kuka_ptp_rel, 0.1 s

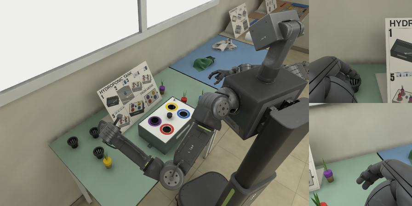R joints 32 72 -56 133 30 -32 103, 443 -138 203, 11 76 -65, 99 -14 1, 54, tips 12 6 105, 20 72 105, 5 72 105, -8 34 56, -18 33 50. L joints -28 41 56 101 76 -64 22, 366 563 191, 42 -49 -77, -76 -65 0, 53, tips 12 6 105, 13 -84 105, 5 -36 62, -8 -34 56, -18 -32 50. Torso joints 829. Base. Camera -312 650 947, 66 -32 -68, -44 -90 0

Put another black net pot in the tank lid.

R: PTP_REL {A1 0.17, A2 -0.20, A3 -0.10, A4 -0.22, A5 0.22, A6 -0.06, A7 -0.22}
L: PTP_REL {A1 0.14, A2 0.13, A3 -0.21, A4 -0.19, A5 -0.06, A6 0.07, A7 0.03}
SET_base({forward -8.2, left 25.8, turn_left 0.00})
